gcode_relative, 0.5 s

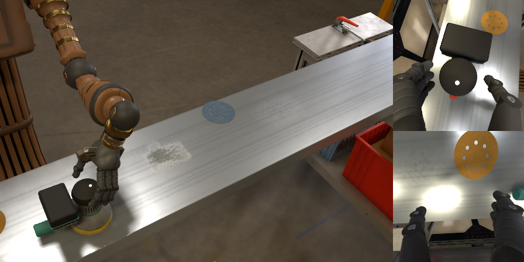R 699 -237 1114, 0 0 -100, 0 100 0, 126, tips 0 -75 145, 23 74 147, 0 74 147, -23 74 147. L 719 96 1134, 7 -53 -85, -99 -12 0, 100, tips 0 61 145, 23 -56 147, 0 -56 147, -23 -56 147. Camera 1417 -108 2069, -56 44 -71, 55 83 9

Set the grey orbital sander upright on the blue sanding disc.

T2 G91 G1 X1.8 Y-15.3 Z-25.0 A0.0 B0.0 C0.0 S84.1
T2 M100 (thumb) 0.0 -5.7 0.1
T2 M100 (index) 0.0 7.6 -0.1
T2 M100 (middle) 0.0 7.6 -0.1
T2 M100 (ring) 0.0 7.6 -0.1
